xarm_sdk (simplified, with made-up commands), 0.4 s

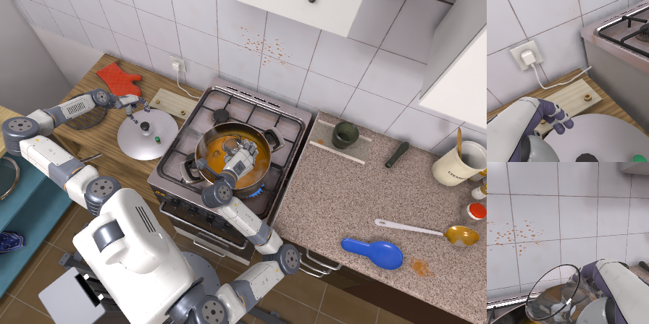R 495 107 375, 46 60 -65, 88 -25 40, 60, tips 15 12 125, 20 86 126, 4 88 125, -12 88 121, -27 89 109. L 390 614 144, 9 -33 -94, -96 -27 0, 60, tips 15 -9 124, 24 -84 125, 6 -85 125, -10 -40 66, -21 -39 59. Base. Camera 116 -257 1326, 34 29 -89, 72 -69 5
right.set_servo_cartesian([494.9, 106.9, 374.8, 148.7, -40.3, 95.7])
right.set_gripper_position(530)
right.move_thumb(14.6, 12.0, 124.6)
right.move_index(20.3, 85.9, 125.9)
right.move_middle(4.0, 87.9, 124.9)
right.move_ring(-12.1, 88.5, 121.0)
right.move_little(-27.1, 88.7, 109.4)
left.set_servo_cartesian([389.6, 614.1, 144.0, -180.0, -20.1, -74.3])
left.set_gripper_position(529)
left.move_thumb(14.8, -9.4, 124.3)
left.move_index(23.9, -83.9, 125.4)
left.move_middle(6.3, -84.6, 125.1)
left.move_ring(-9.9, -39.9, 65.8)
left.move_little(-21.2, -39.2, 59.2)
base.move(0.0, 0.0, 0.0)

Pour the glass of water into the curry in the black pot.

right.set_servo_cartesian([492.5, 110.3, 365.7, 144.3, -29.2, 98.2])
right.set_gripper_position(393)
right.move_thumb(17.6, 48.9, 115.6)
right.move_index(20.2, 67.8, 123.9)
right.move_middle(4.0, 72.9, 123.9)
right.move_ring(-12.1, 82.5, 121.0)
right.move_little(-27.1, 81.7, 109.4)
left.set_servo_cartesian([389.3, 613.9, 144.5, -179.9, -20.1, -74.3])
left.set_gripper_position(536)
left.move_thumb(14.9, -9.1, 124.3)
left.move_index(23.9, -84.2, 125.1)
left.move_middle(6.3, -84.2, 125.1)
left.move_ring(-10.7, -40.0, 66.1)
left.move_little(-20.9, -39.2, 59.3)
base.move(0.0, 0.1, 0.0)
